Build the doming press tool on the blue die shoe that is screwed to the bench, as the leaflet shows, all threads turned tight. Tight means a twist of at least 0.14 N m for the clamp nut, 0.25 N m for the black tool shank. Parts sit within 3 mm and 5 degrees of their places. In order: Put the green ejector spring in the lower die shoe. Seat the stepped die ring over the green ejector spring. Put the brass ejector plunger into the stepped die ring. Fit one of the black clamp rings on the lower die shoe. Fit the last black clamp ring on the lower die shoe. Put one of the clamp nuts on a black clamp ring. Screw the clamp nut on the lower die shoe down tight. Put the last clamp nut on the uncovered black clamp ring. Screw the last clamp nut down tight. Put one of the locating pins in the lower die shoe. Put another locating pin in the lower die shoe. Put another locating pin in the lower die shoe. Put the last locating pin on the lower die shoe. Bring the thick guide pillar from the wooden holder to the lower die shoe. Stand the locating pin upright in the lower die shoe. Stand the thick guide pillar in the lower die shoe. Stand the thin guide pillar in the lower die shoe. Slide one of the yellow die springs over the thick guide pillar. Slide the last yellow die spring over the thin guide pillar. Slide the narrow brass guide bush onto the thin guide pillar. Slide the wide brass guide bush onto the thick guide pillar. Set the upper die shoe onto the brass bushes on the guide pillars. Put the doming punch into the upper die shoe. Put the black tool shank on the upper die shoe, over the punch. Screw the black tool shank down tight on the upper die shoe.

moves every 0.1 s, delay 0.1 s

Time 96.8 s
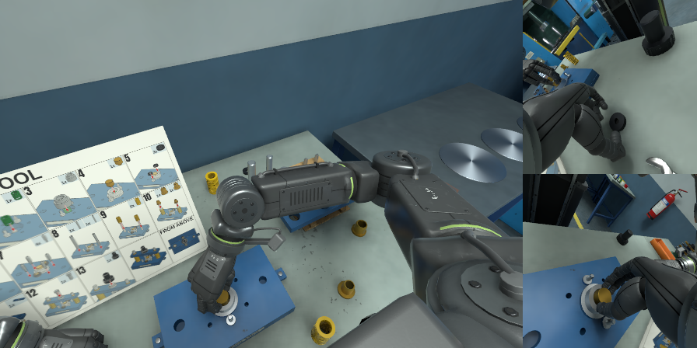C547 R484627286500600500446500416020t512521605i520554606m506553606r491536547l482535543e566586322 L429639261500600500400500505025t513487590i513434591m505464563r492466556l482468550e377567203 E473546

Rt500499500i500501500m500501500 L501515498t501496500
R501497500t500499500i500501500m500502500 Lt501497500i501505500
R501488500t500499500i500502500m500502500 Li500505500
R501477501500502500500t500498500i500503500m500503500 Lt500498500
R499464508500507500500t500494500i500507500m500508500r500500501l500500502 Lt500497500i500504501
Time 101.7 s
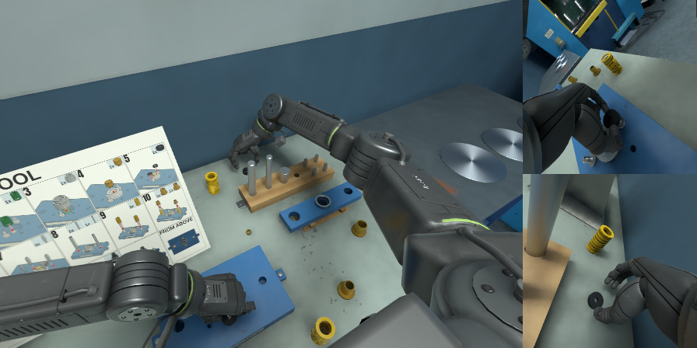C547 R492634383500600500400500492041t513513604i520566606m505566605r491534556l482532550e555580326 L488629278500600500402500479013t514479591i514444591m505462553r491465547l482465542e395575254 E473546

L500511498
L500513499
L500510499
L500506499
hold
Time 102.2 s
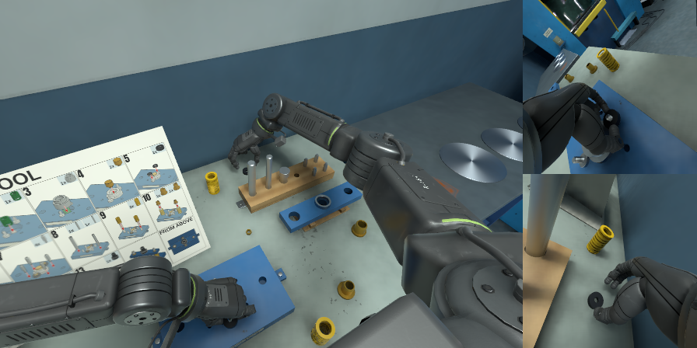C547 R492634383500600500400500492041t513513604i520566606m505566605r491534556l482532550e555580326 L488633278500600500402500479013t514479591i514444591m505462553r491465547l482465542e395578253 E473546

hold
hold
hold
Rt499498501i499503501m500496499
Rt499491501i497511501m499485490
Rt500483500i496518499m499474476
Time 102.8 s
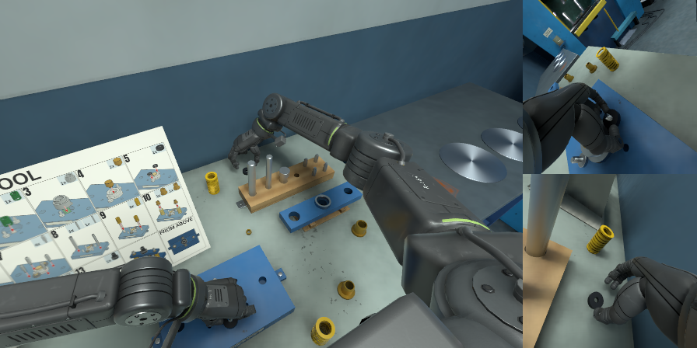C547 R492634383500600500400500492042t512511605i519568606m505563604r491534556l482532550e555580326 L488634278500600500402500479013t514479591i514444591m505462553r491465547l482465542e395578253 E473546

Rt500481499i495518498m500477464
Rt501486498i496512497m501488470
Ri498505499m501497487
Ri498502499m501499495
Rt500499500m500500497
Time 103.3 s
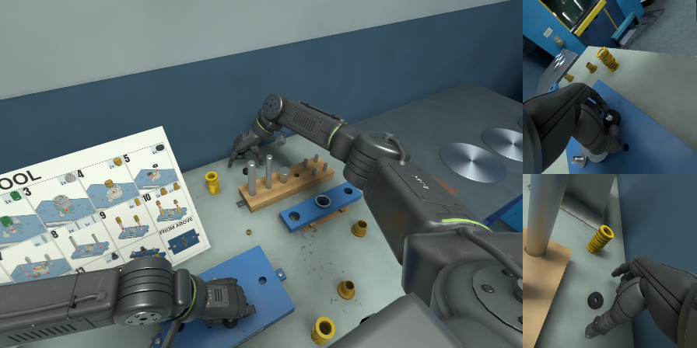C547 R492634383500600500400500492060t513491603i514589604m505537566r491534556l482532550e555580326 L488634278500600500402500479013t514479591i514444591m505462553r491465547l482465542e395578253 E473546

Rm500500497
hold
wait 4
Lt499495498r500499499
hold
hold
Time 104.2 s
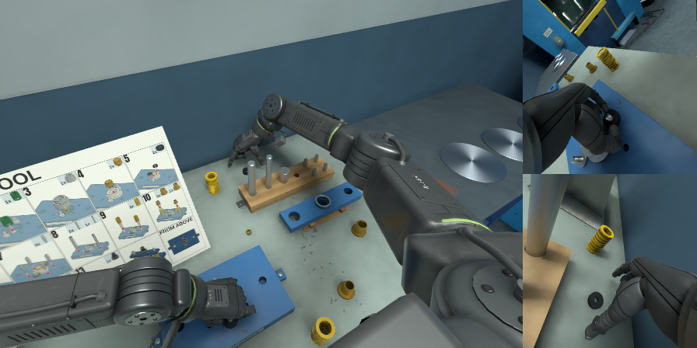C547 R492634383500600500400500492061t513490603i512589603m505537563r491534556l482532550e555580326 L488634278500600500402500479013t514479591i514444591m505462553r491465547l482465542e395578253 E473546

hold
hold
hold
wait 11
R500504498t500502501i500493502 Lt501496498i501506498
R501510498t500507501i500486495 Lt500499500i500502500
